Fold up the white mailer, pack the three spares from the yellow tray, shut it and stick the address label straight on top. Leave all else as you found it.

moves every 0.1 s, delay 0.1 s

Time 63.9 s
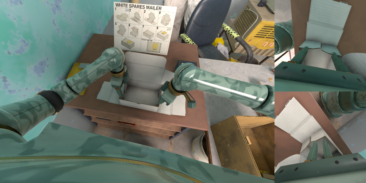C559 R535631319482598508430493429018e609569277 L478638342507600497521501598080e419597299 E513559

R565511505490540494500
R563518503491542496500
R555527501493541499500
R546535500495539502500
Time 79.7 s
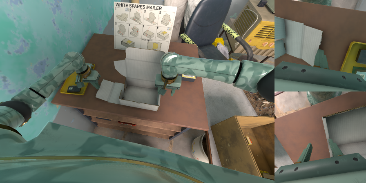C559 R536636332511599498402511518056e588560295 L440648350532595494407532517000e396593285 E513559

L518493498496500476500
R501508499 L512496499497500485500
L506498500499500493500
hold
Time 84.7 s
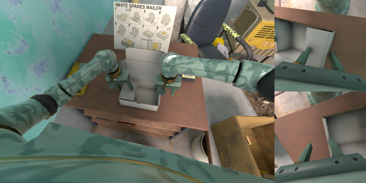C559 R536636332511599498402511518056e587560295 L483642342520598497404520518064e418597298 E513559

R500500499 L491515503504500520500
R500490499500501499500 L487510503503500519500
R500485499 L488504502503501515500
hold
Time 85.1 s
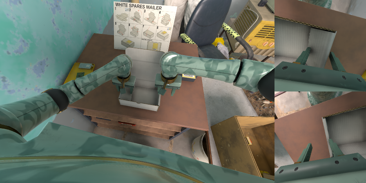C559 R536633331512599498402512519056e588557295 L479647342490599502402489519064e424597301 E513559

hold
L499501500
hold
hold
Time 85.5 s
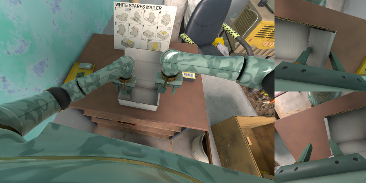C559 R536632331512599498403512519056e588557295 L478647342487599503403486519064e425597302 E513559

hold
R500499499
hold
hold
hold
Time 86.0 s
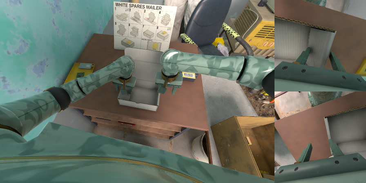C559 R536632331512599498403512519056e588557295 L478647343487599503403486519064e424597302 E513559

L496500501500500500460
L493499501500500500460
L494499501500500500460
L497500500500500501490
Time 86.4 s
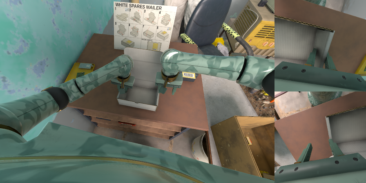C559 R536632331512599498403512519056e589557295 L476646343488599503403488519025e423596301 E513559

L497501500500500502490
L497504500501500504490
L498503500501500504490
hold
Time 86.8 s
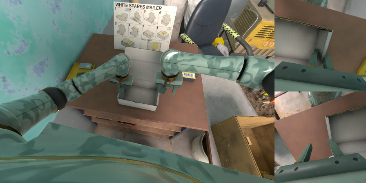C559 R536632331512599498403512519056e589557295 L476645343491600502402491519017e421596301 E513559

hold
hold
R500500500
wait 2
L498502500
hold
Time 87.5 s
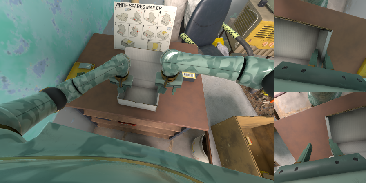C559 R536632331512599498403512519056e588557295 L476645343491600502402491519017e421596301 E513559

hold
L498502500500501501500
L499500500499501496500
L499500500499501494493
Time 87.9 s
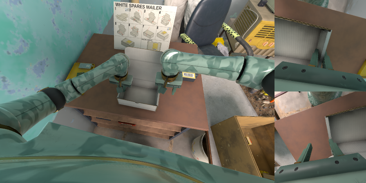C559 R536632331512599498403512519056e588557295 L476645343496600501402496520011e419596300 E513559

L500499500499501494495
L500499500499500497495
hold
hold
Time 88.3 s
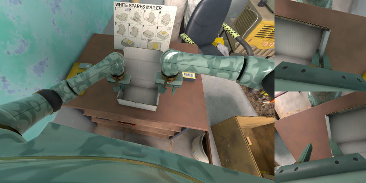C559 R536632331512599498403512519056e588557295 L476645343502600500402502520009e418596299 E513559

hold
hold
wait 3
L500499498
hold
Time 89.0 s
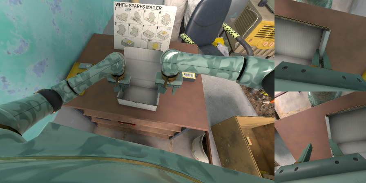C559 R536632331512599498403512519056e588557295 L476645343501600500402501520009e418596299 E513559

hold
hold
R508500507 L508499505500500500504
R517500514500499500500 L516499512500499500500
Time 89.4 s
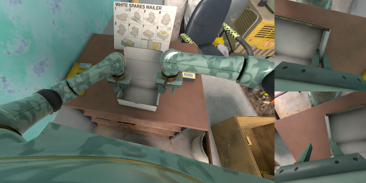C559 R537632332512599498402512519056e589557295 L477645344501600500402501520009e419596300 E513559

R524500519500498500500 L523499517
R527500522500498500500 L526499519500498499500
R524499521500498500500 L523499517
R520499517 L518499514501499501500
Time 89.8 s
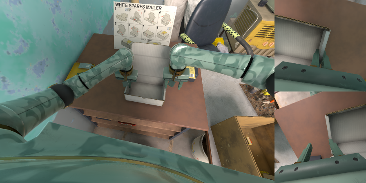C559 R547632341512599498402512516056e591558294 L487645352501600499402501518009e431595305 E513559

R511500509 L510502508503499507500
L502505503504499513500
L497507500503500517500
L496509500503500520504
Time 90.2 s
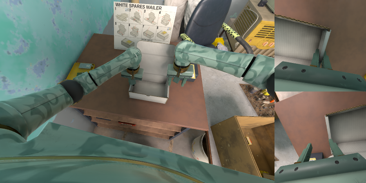C559 R550632344512599498402512515056e591558294 L490646354490599502402489517012e439593308 E513559

L495509500504500521504
L494510500504500521504
R501500501 L493510500504500520504
L493510500504500520504
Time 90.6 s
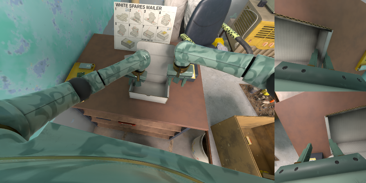C559 R550632344512599498402512515056e591558294 L489646355472596506406471516019e446591310 E513559

L493510500503500520504
L494510500503500518504
L495510500502500515504
L495510500502500511504
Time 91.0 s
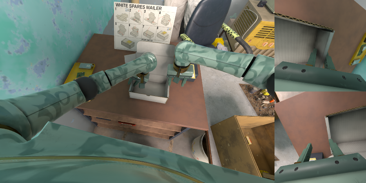C558 R551632344512599498402512515056e591558295 L489646355460591508410459515025e452590310 E513559

hold
L496510499501499509504
hold
hold
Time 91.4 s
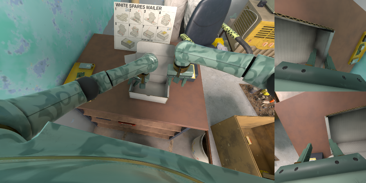C559 R550632344512599498402512515056e591558295 L489646355458591508411458515025e453590310 E513559

hold
hold
R501501502
R501501503
R501501503
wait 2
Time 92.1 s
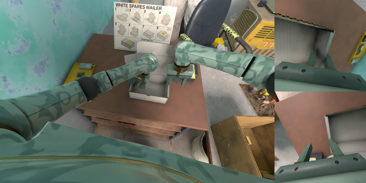C559 R551632345512599498402512515056e591558295 L489646355458591508411458515025e453590310 E513559

L496509500
R501500502 Le509504497
Re504503501 L496508500e508510498
Re505505502 Le507514499
Re506506503 Le507516500
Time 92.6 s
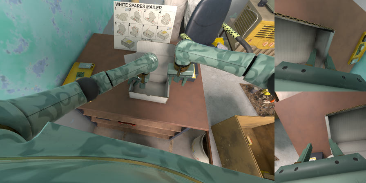C559 R550630344512599498402512515056e592557294 L488644354458591508411458515025e452592309 E513559

R500500501e505506503 L496509499e507515500
Re504505502 L496510500e507511500
Le507506499
R501501501
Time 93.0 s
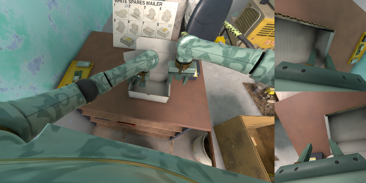C559 R550624343512599498402512515056e593554294 L488639353458591508411457515025e451592308 E513559

hold
hold
L496510500501500508531
hold
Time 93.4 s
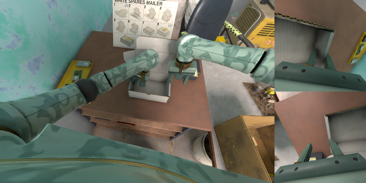C559 R550624342512599498402512515056e593554294 L488639353458590508411457515034e451592308 E513559

L496508500501500507500
hold
hold
R499495497 L500503499498500493500
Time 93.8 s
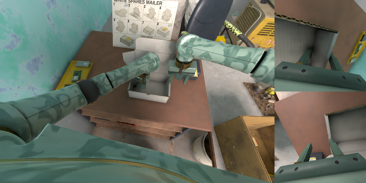C559 R550624342512599498402512515056e593554293 L487641352453588508414452515056e453592307 E513559

R498489495500500501500 L500508499495501481500
R503489492500493503500 L501498499496501480500
R512494490501484505500 L503481499498501485500
R519499490502479507500 L503469499498500491500e483489511
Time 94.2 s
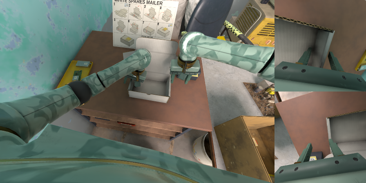C559 R552621339508600500400508504056e600552290 L488639352476597504405476518056e443593307 E513559

R521502490502478508500 L499462500498500495500e479477521
R519502490501478507500 L490470502499500497500e476475520
R518501489501478507500 L480485503e474481512
R518501489502478507500 L482500503e481489505
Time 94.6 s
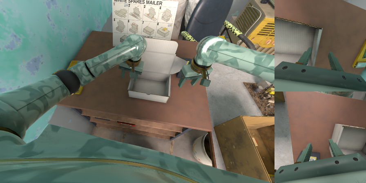C559 R561621335496600503404497471056e611556280 L484627352482598504403481518056e432584314 E513559

R519502489502478507500 L492511501e493499500
R517501491501481506500 L497517500
R512501494501486504500 L496523500
R506502499500492502500 L495524500
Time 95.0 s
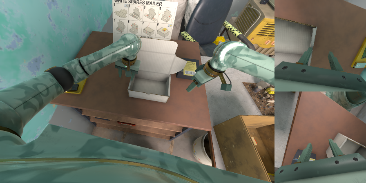C558 R567622332487599503417490445056e618558273 L483628354485599504403484518055e430584315 E513559

L495524500
L495524500
L500502503500500500500
hold
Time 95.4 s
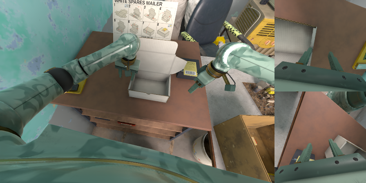C559 R568622331486599502418490443056e618558272 L483628354488599503403487519056e429584314 E513559

hold
hold
hold
hold
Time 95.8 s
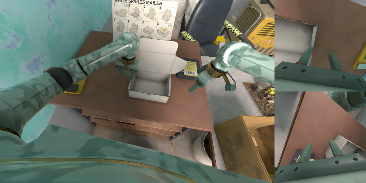C559 R568622331486599502418490443056e618558272 L483628354487599504403487518056e429584314 E513559

L497490500500500501510
L491479501
L470481506501497499500
L449492510503495498500e458499488
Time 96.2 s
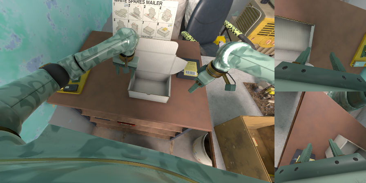C559 R568622331486599502418489443056e618558271 L477622355487599504402487517066e422580315 E513559

L439499512503495497500e455504480
L439502512503495497500
L439503513503494497500
L439503513504494497500
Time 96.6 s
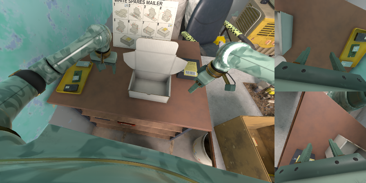C559 R568622331486599502418490443056e618558272 L450623360492599508401491508066e404581306 E513559

L438503512504495498500e465496476
L438502512504495498500e469495477
L439502512503495497500e473492479
L438503513503495497500
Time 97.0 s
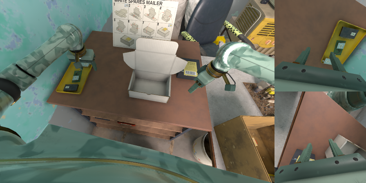C559 R568622331486599502418490443056e618558271 L423624365495599513400495500066e390578296 E513559

L439507512504494498500
L445512511504495498500
L466521507502497499500
L486527503501499500500
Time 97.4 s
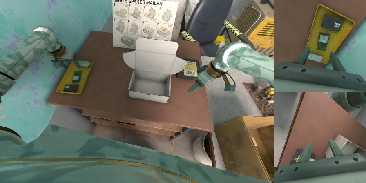C559 R568622331486599502418490443056e618558272 L401629369498599517400499493066e384576290 E513559

L498519500
hold
hold
hold
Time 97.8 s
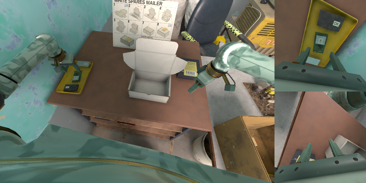C559 R568622331486599502418490443056e618558272 L400634370497598517400498493066e385578290 E513559

hold
hold
R500499498
R499499497
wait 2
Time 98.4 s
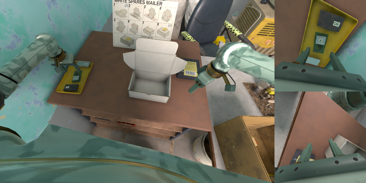C559 R568622331486599502418490443056e618558271 L400634370497598517400498493066e385578290 E513559

L501509500500498499500
L502518501500497498500
L502522500500497499500
L502522500
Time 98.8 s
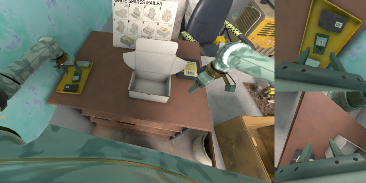C559 R568622331486599502418490443056e618558271 L401639370498599517400500490066e387581290 E513559

L501519500501499500500
L501514500
L500507499
hold
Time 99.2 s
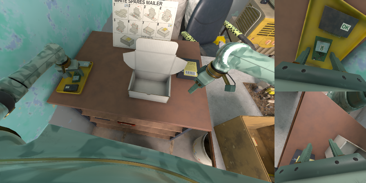C559 R568622331486599502418490443056e618558271 L401647370498598518401500489066e389583290 E513559

hold
L500501499500500500495
hold
hold
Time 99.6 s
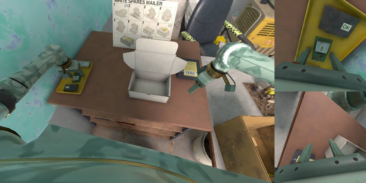C559 R568622331486599502418490443056e618558271 L401647370498598518401500489062e389583289 E513559

L500501499499500499495
hold
L500501500500500500495
hold
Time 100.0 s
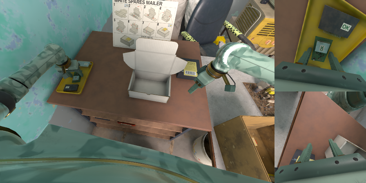C559 R568622331486599502418490443056e618558271 L401647370498598517401500489051e389583290 E513559

L500501499500500500495
hold
hold
L500494500
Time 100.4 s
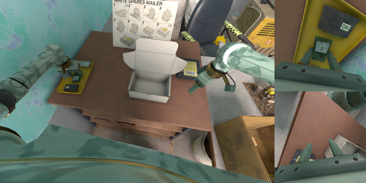C559 R568622331486599502418490443056e618558271 L401647370498598518401500489050e389583290 E513559

L500481500500500500495
L501463500
L504447499
L517448496499501499500
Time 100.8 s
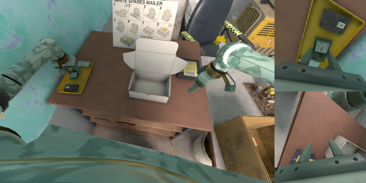C559 R568622331486599502418490443056e618558271 L402633370498598518401500489049e385578290 E513559

L536463492499503499500
L551480489500504500500e509504509
L559492488500504500500
L561499487499504500500
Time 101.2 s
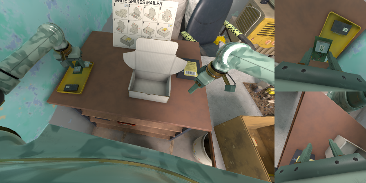C559 R568622331486599502418490443056e618558271 L422622366499598518400500494049e387577293 E513559

L562500487499504500500
L562500487500504499500
L561500487500504499500e531515515
L560500487500504500500
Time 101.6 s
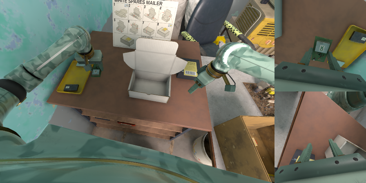C559 R568622330486599502418490443056e618558271 L449623361500598517400500499049e399583300 E513559

L561500488500504500500
L561500488500505499500
L561501487500505499500e542509513
L560500487500504499500e545508511
